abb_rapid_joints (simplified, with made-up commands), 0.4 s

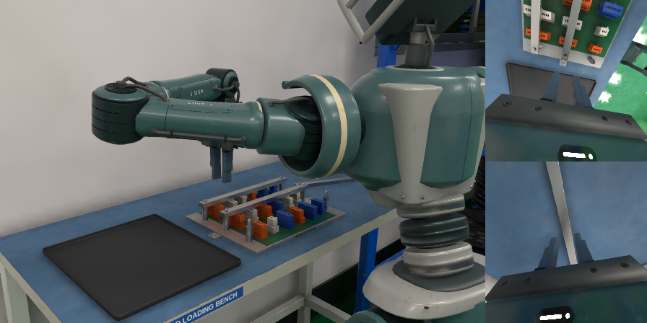R joints 95 44 -106 94 -87 77 -36, 492 -228 48, -1 -1 -100, -100 9 1, 32. L joints 112 75 -102 137 -79 92 -14, 305 269 152, 1 -1 -100, -97 -26 -1, 26. Torso joints 334. Base. Camera -597 690 483, 85 -45 -29, -46 -89 1
T_ROB_R: MoveAbsJ [94.7,44.4,-106.2,93.6,-87.3,77.5,-36.4], v10, fine, tool0;
T_ROB_R: g_MoveTo 31.6;
T_ROB_L: MoveAbsJ [112.2,75.2,-101.7,137.0,-79.3,92.0,-13.5], v10, fine, tool0;
T_ROB_L: g_MoveTo 25.7;
Set_torso [334.0];
Set_base [0.0,0.0,0.0];

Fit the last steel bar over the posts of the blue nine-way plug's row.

T_ROB_R: MoveAbsJ [94.2,44.1,-106.3,93.4,-87.9,76.7,-35.1], v20, fine, tool0;
T_ROB_L: MoveAbsJ [111.9,99.3,-98.2,135.6,-82.9,101.8,-37.7], v300, fine, tool0;
